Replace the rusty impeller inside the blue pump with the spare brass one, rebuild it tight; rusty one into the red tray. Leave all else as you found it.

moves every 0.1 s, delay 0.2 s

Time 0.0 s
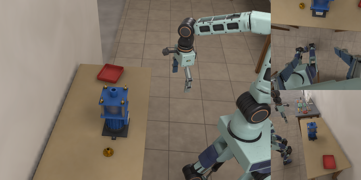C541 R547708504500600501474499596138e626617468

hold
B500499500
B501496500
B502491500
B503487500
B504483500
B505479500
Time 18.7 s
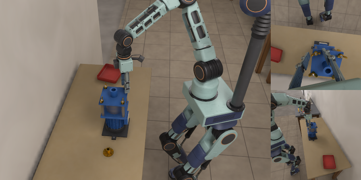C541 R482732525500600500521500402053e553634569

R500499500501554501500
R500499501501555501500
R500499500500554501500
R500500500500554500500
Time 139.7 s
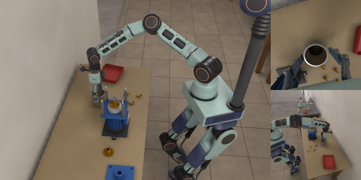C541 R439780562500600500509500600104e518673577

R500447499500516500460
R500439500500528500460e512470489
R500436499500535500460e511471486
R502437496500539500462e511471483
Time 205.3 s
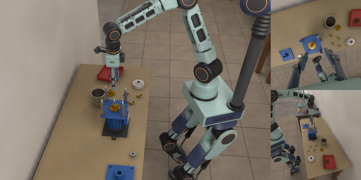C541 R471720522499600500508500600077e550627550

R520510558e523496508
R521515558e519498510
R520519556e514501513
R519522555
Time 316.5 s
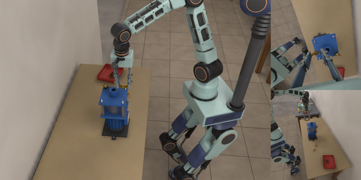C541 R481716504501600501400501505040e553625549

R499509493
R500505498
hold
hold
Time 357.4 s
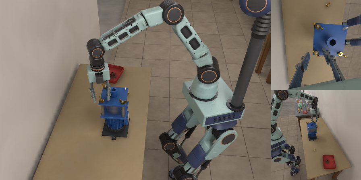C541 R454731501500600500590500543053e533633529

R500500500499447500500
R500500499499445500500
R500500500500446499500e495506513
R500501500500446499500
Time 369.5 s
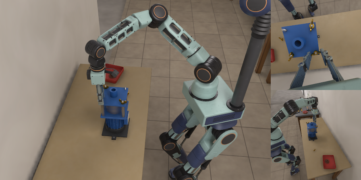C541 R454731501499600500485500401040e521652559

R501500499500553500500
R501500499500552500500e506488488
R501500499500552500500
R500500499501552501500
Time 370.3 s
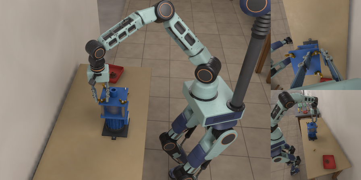C541 R454732501500600500400500505040e526642549

R500500499500552501500
R499500499501551501500
R499500499501552501500e505493488
R499500499501551501500
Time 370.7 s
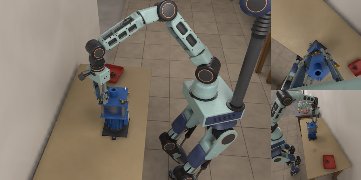C541 R454732501501600499433501574040e528639543

R499500500501551501500
R499500500502552501500
R499500500502552501500
R499499500502552501500e504496489
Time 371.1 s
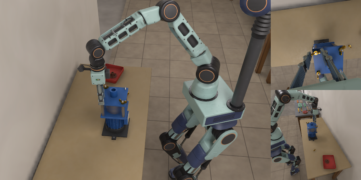C541 R454732501501600499504501600040e530636538

R499499500501552501500
R499499501501552500500
R499499501501552500500
R499499501501551500500
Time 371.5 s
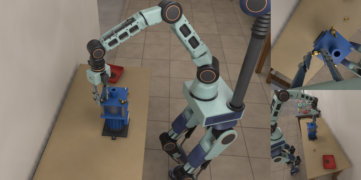C541 R454732501500600499574500567040e532634533

R499499501501552500500
R499499501501552500500
R499499501501551500500e502499492
R500499501501552500500
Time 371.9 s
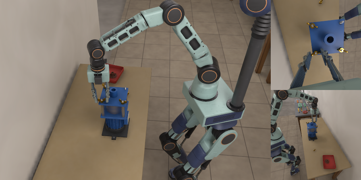C541 R454732501500600499600500497040e533633527

R500499501500550500500
R500499501501544500500
R500499501501534500513
R500498501500520500500
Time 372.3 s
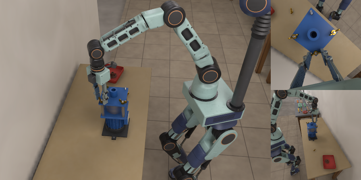C541 R454732501500600500565500424040e534632522

hold
hold
R500501500501497500500
R501501500501483500500
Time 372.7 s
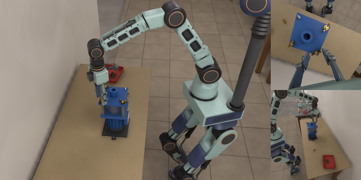C541 R454731501500600499551499414053e535632521

R501501499500467500500
R500500500500455500500e498501512
R500500500500449500500
R500500500500447499500
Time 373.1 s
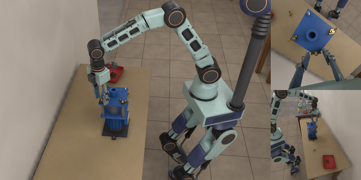C541 R454732501500600500577500436053e534632522

R500500500500446499500
R499501500499446500500
R500501500499447500500
R500500500500446499500e496503514
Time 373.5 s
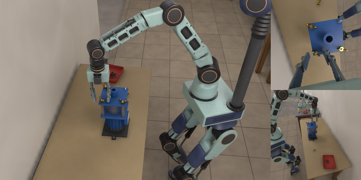C541 R454732501500600500599500510053e533633527

R500500500500447499500
R500500500500446500500
R501500500500447500500
R501500500500446499500e495506514
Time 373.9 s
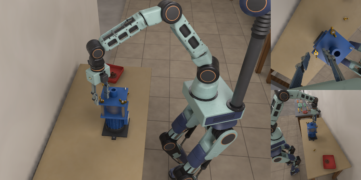C541 R454732501500600500561500579053e532634532

R500501500500446499500
R499501500500447500500
R500500499500447499500
R500500500500454499500
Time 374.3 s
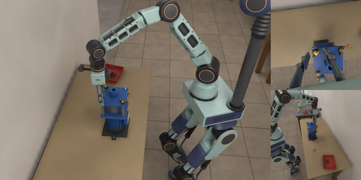C541 R454732501500600500485500599053e530636538

R500501500500464500500e496506512
R500500500500480500500
R500500500500493500500
R500500500
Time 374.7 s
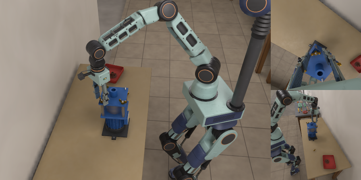C541 R454732501500600500430500571053e528638542

hold
R500500500500500500476
hold
hold
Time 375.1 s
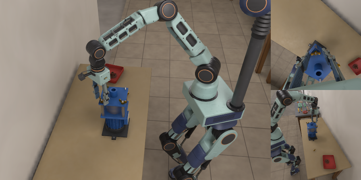C541 R454732501500600500428500570053e528638543

hold
hold
hold
hold
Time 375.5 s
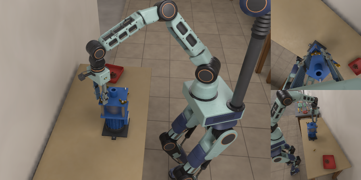C541 R454732501500600500428500569040e528638543

hold
R500500500500516500500
R500500500500532500500
R500500500500542500500
R500500500500547500500
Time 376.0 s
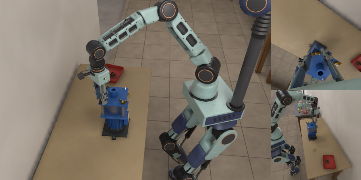C541 R454732501500600500440500580040e528638542

R500500500500549501500
R500500500500550501500
R500500500500550500500e503496491
R500500500500551500500
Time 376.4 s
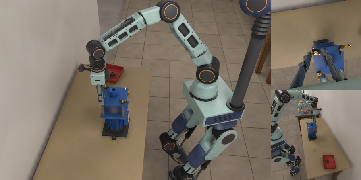C541 R454732501500600500516500599040e531635535

R500499500500549500500
R500499500501550501500
R500499500501550501500
R500499500500549501500e502498492
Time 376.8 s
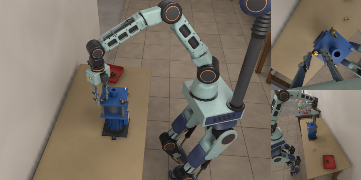C541 R454732501500600500573500568040e532634532

R500499500500545500500
R500499500500539501500
R500499500500534501500
R500499500500530501500
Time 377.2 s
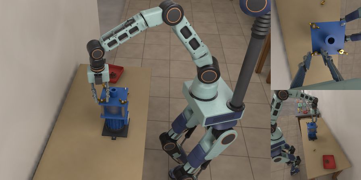C541 R454732501500600500600500498040e533633527

R500499500500526501500
R499499500501522501500
R499499500501514500500
hold
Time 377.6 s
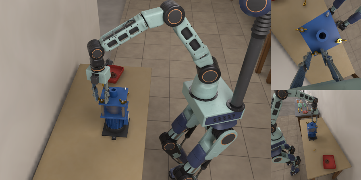C541 R454732501500600500593500464040e534632525

R500499501
hold
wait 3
R500499501500501500513
hold
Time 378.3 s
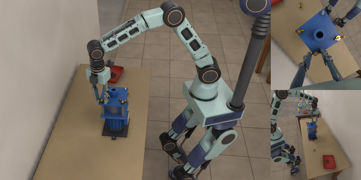C541 R454732501500600500590500457040e534632524

hold
hold
hold
hold
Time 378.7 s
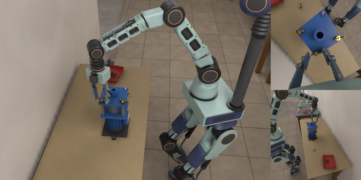C541 R454732501500600500590500456053e534632524

R500494500
R500485500
R501470502500499500500
R502459505500498500500
R505455516500495500500
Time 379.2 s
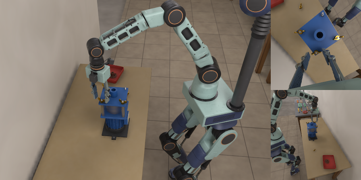C541 R454729501500600500590500456053e535632524

R509457528500491500500e519489513
R515471542499488500500
R518488552499486499500
R519506555500485499500
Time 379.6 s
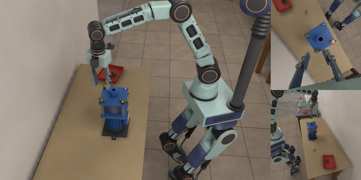C541 R456710508500600500593501463053e542627527

R518518555501485499500
R519528555501485499500
R518533552500485500500
R517539549500485500500
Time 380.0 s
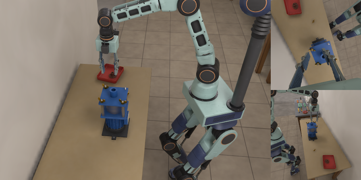C541 R464711532500600500599500485053e551623533

R515542545500485500500
R514546541501485500500
R514549540501484500500e490509522
R512551536501484500500e487512525
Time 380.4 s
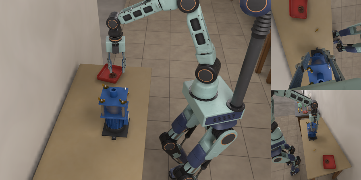C541 R471727553500600499600500507053e552624539

R511554533500485500500
R509556527500485500500
R508557523501485500500
R506556517501488500500
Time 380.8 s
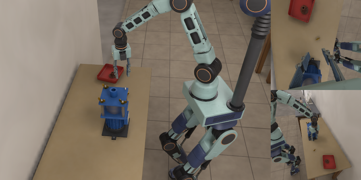C541 R476750569500600499595500531053e546629550

R504551511500492501500
R503544507500495501500
R501533504501498500500
R500523501501499500500
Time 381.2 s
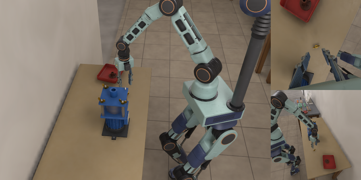C541 R479775577500600499588500548053e536639560

R499513500
R501506500
hold
hold
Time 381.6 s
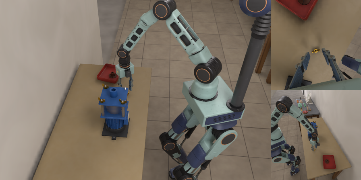C541 R480786578500600500587500550053e530645563

hold
R500504499
R500509499
R500513499e495508506
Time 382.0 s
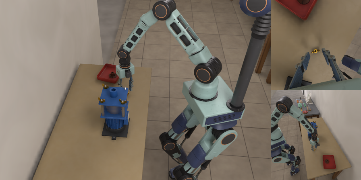C541 R480786578500600500587500550053e530645563

R500514500
R500512500
R500508499
hold
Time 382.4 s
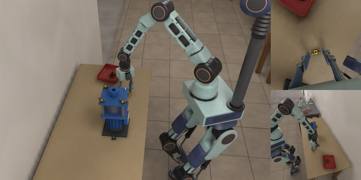C541 R480791578500600500587500549053e528648565

hold
R500500500500500500476
hold
hold
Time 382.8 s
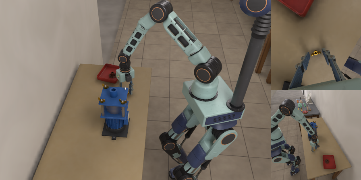C541 R480793578500600500587500550053e527650565

hold
hold
hold
hold
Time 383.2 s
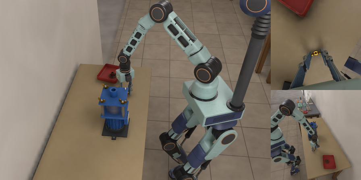C541 R480793578500600500587500550040e527650565

hold
R500493500
R500485500500499500500
R500471499500493500500
R500459497500485500500
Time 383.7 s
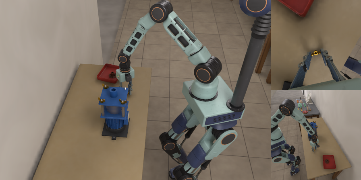C541 R480792578500600500587500550040e527649565

R500447493500471500500
R501441489499458499500
R501438485499451499500
R500440480499450499500
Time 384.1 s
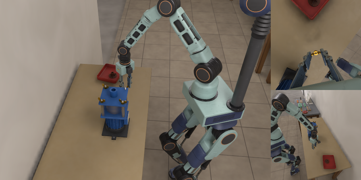C541 R480775576499600500572500569040e537639562

R501443474499450499500e531480488
R501445470499450499500e528483486
R501448465499450499500e525485482
R501451459499449499500e521487480
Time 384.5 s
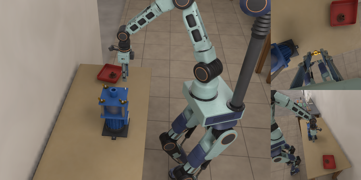C541 R480749568500600500506500600040e552628557

R501456454499449499500e518489479
R501462452499451499500e514491481
R501469450499456500500e510494483
R501478452499463500500
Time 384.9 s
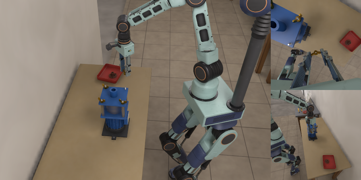C541 R481727551500600500435500576040e562622547

R501490460499475499500
R501499468499486499500
R500506480499493500500
R500508491
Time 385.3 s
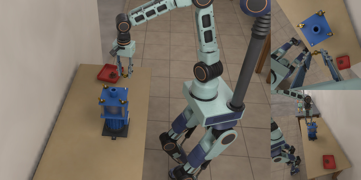C541 R482717531500600501405500531040e565620541

R500506497
hold
R500500500
hold
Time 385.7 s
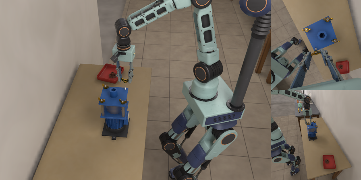C541 R482720525500600500403500525040e564620541

hold
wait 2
R500507500
R500514500
R500518500
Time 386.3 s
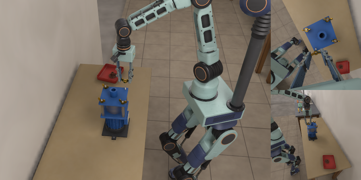C541 R482720525500600500403500525040e564620541

R500518500
R500514500
R500510500
R500505500
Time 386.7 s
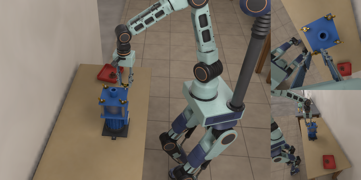C541 R482727525500600500403500525040e561622543

hold
R500500500
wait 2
R500502500
R500505500
R500506500
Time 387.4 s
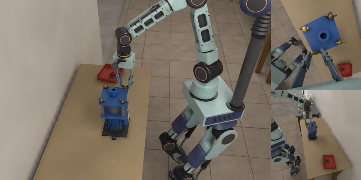C541 R482729525500600500403500525040e559622544

R500505500500502500500
R500504500500516500500
R500504500500532500500
R500504500501544500500
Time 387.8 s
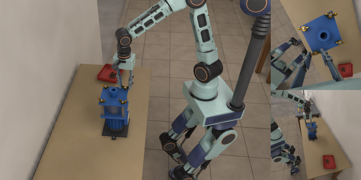C541 R482731525500600500404500529040e559622544

R500504500501550500500
R500504500500552500500e500499494
R500504500501552500500e500499495
R500504499501553500500e500499493
